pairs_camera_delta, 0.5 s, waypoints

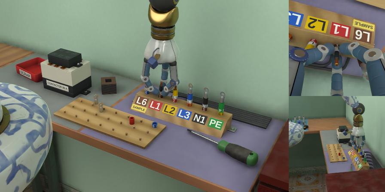R 44 -17 1008, -1 88 48, -68 -35 64, 11, tips 0 -13 146, 11 6 146, -12 7 146. Base. Camera 1243, 1 -88 -48

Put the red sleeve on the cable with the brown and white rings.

position x=+0 y=-27 z=-14 rotation rx=+0.0 ry=-0.5 rz=-0.2 grip=+3 thumb thumb_x=+0 thumb_y=-2 thumb_z=+0 index index_x=+2 index_y=+1 index_z=-1 middle middle_x=-2 middle_y=+1 middle_z=+0 | base forward=+0 left=+0 turn_left=+0.0
